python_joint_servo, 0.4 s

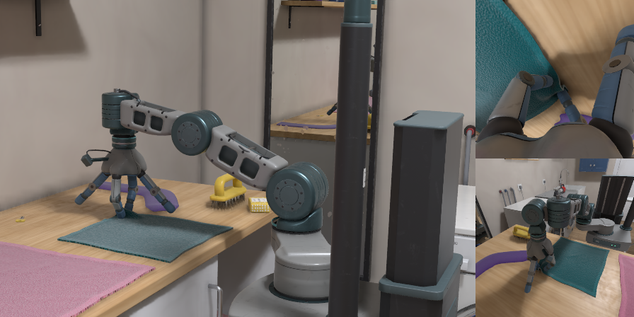R joints 61 -62 58 32 71 90 12, 618 -206 20, 0 0 -100, 15 -99 0, 20, tips 0 -18 157, 124 0 138, 0 21 157, -124 0 138. Torso joints 505. Camera -420 1443 515, 40 -90 -18, -91 -41 2
arm.servo_j([1.065, -1.084, 1.013, 0.558, 1.240, 1.574, 0.203])
arm.gripper.move(0.020)
arm.move_thumb(0.000, -0.018, 0.157)
arm.move_index(0.124, 0.000, 0.138)
arm.move_middle(0.000, 0.021, 0.157)
arm.move_ring(-0.124, 0.000, 0.138)
torso.move(0.505)

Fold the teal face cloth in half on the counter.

arm.servo_j([1.065, -1.084, 1.021, 0.553, 1.240, 1.573, 0.203])
arm.gripper.move(0.005)
arm.move_thumb(0.000, -0.010, 0.158)
arm.move_index(0.124, 0.000, 0.139)
arm.move_middle(0.000, 0.013, 0.157)
arm.move_ring(-0.124, 0.000, 0.139)
